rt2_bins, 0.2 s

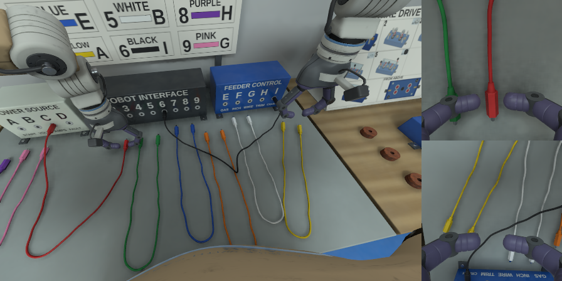R 349 -272 135, 0 0 -100, 0 100 0, 22, tips 0 -20 130, 0 19 130. L 431 196 7, 0 0 -100, 1 100 0, 23, tips 0 20 130, 0 -19 131. Base. Camera 109 -14 415, 59 -11 -80, -18 -98 0

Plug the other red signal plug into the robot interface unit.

0 128 128 128 128 128 128 210 128 128 128 128 128 128 128 129 128 128 128 128 214 128 126 128 128 131 128 128 128 128
